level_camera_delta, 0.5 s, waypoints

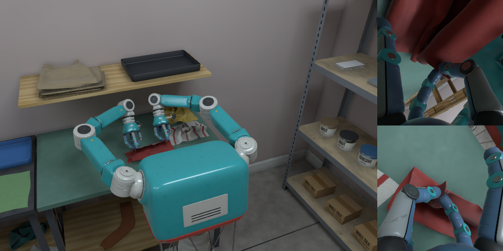R -125 988 1365, 21 80 -56, -93 -1 -37, 0, tips 0 -8 120, 75 0 122, 0 6 119, -75 0 122. L -270 986 1291, 22 80 -55, 93 -1 36, 0, tips 0 7 120, 81 0 120, 0 -7 120, -76 0 121. Base. Camera 1858, 0 55 83, 100 0 0

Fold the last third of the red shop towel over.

R498501510485500494499t500511493i500500500m500485490r499500500 L493498511485500494500t500490493i503500497m500516490r500500500 B500500500
